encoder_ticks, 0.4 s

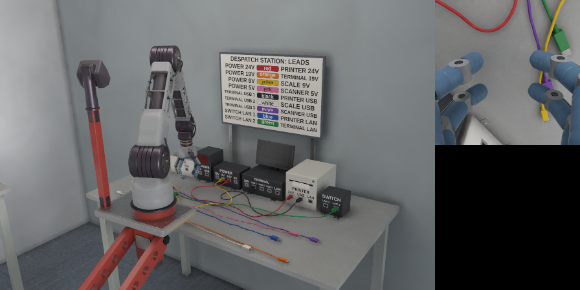R joints -20 32 123 0 25 -126, 693 153 887, 0 0 -100, -82 57 0, 44, tips 18 -30 147, 18 30 147, -18 30 146, -18 -30 147. Torso joints 441. Base. Camera -838 -1025 1661, 80 52 -31, 54 -84 -4
1823,2407,3450,2049,2336,620,44,18,-30,147,18,30,147,-18,30,146,-18,-30,147,441,0,0,2048

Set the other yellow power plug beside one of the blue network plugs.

1733,2444,3434,2051,2311,551,43,18,-30,147,18,29,147,-18,30,146,-18,-30,147,441,0,0,2048
